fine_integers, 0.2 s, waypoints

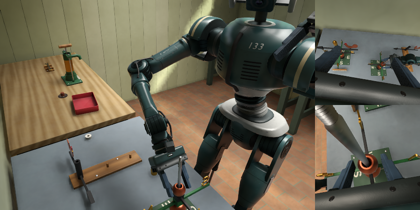R 463 107 153, 7 67 -74, 100 -9 1, 56. L 363 316 603, 76 -16 -63, -23 -97 -4, 110. Base. Camera 830 498 761, -51 -70 -50, -81 59 0
46304,10707,15293,-18777,-17293,-7377,5578,36322,31635,60332,27565,-3500,13202,11000,0,0,0

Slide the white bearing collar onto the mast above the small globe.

46312,10718,15320,-18784,-17294,-7373,5780,36319,31633,60333,27566,-3499,13203,11000,2,1,0
